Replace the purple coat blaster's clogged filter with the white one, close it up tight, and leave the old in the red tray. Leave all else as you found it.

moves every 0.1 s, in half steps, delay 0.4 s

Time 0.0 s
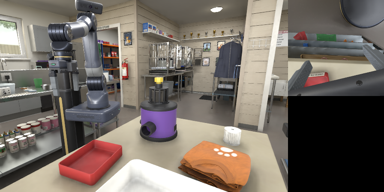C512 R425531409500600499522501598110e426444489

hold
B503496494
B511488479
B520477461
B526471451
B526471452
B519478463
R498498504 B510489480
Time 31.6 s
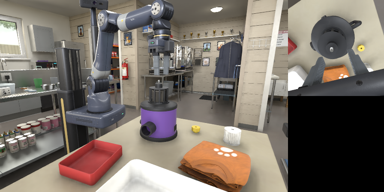C512 R522514408501600500569500573050e460449466

hold
R499524502
R499546502500500500497
R500546500
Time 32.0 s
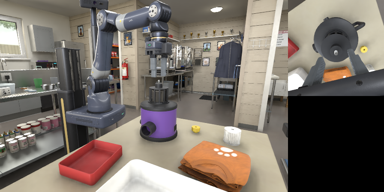C512 R521515407500600500570500572050e460449466

R500536500
R499518502
R499506502
hold
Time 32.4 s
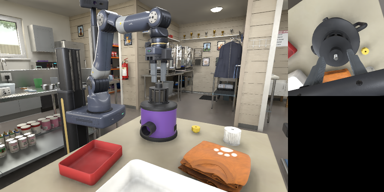C512 R521522407500600500570500572047e461449465

R498498499500500500460
R498498499500500500460
R500498500500500500460
R499500502
hold
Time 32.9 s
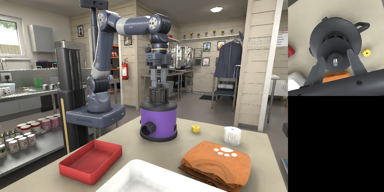C512 R521525407500600500570500572047e461449465

R497498501500500500460
R498498499500500500463
hold
hold
hold
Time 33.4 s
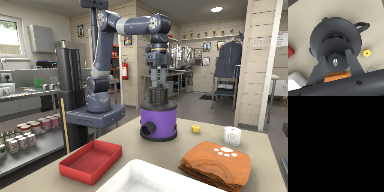C512 R521525407500600500570500572032e461449465

R499470502
R500438500
R500420500
R500414500
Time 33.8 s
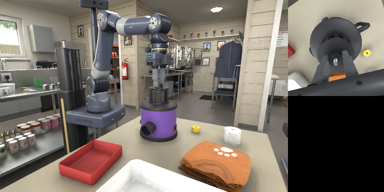C512 R521525407500600500570500572028e461450465

R497410501
R494416504
R478434518
R458464535
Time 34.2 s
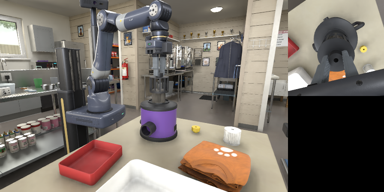C512 R521509407500600500570500572028e460449466

R446500556
R445532571500496500500
R455556578500492500500
R471570579500490500500
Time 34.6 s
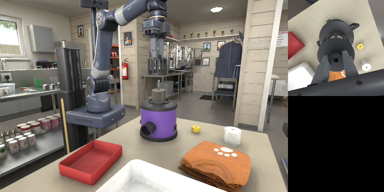C512 R516495411500600500570500572028e456447470

R486578575502486501500
R498580568502484501500
R507584563500482500500
R515586561500482500500
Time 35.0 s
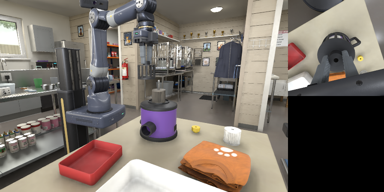C512 R507506428500600499566500575028e443442483

R520588554500482500500
R524590547501482498500
R522596542503484499500
R520596532501488498500
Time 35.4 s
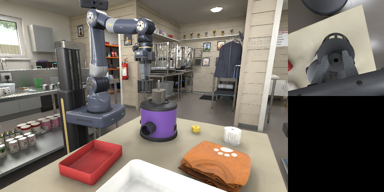C512 R509525442500600500555501583028e441442486

R514592518500492500500
R507580508
R501558503
R499536502
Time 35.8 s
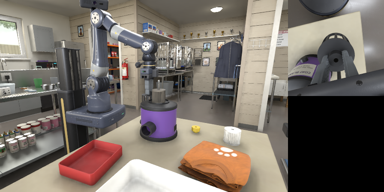C512 R514546451500600500545500589028e450443483

R498514499
hold
hold
R498500499500500500519
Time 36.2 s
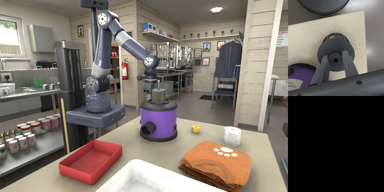C512 R515560452500600500544500590028e458445480

hold
hold
hold
hold
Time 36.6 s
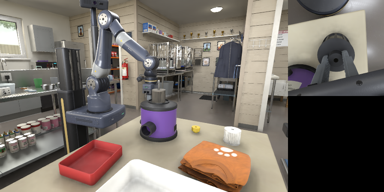C512 R515560452500600500544500590033e458445480

hold
R500474500501500498531
R502446496499500497500
R502424483496504494500
R503414466494508490500
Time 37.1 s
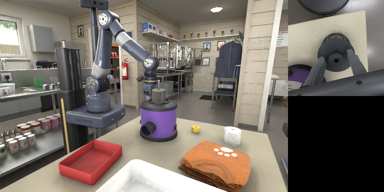C512 R515560452500600500544500590047e458445480

R504414451494512488500
R506422443494514488500
R505430434494516490500
R507432426492518489500
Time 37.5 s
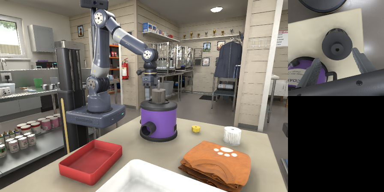C512 R515545448504600497546500589076e449443483

R507438421492518489500
R506440419492516489500
R506446419491516491500
R505450416491516491500
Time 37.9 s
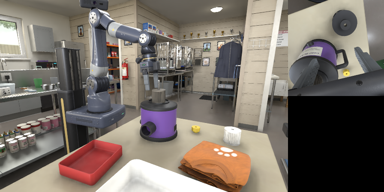C512 R517529434512599492557500582078e444442484

R505468431493512492500
R503482448494508495500
R502494472
R500498491498502499500
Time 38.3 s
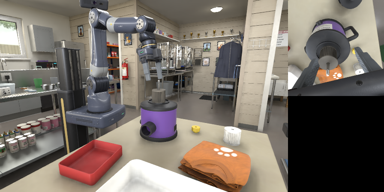C512 R518517417518597484566500575078e446443481

hold
hold
hold
hold
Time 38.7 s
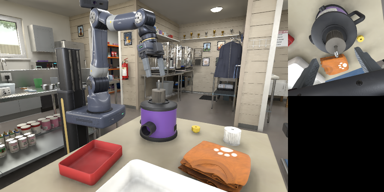C512 R519514409519596481569500572078e447443478

hold
R502500501
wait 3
R506512492
R514528485
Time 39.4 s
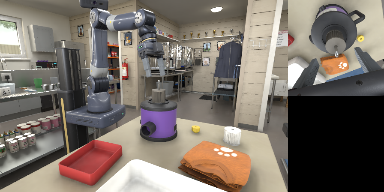C512 R519515410519596481569500572078e447443478

R513550486
R505564494
R501568498
R500560500498500499496
R500546500
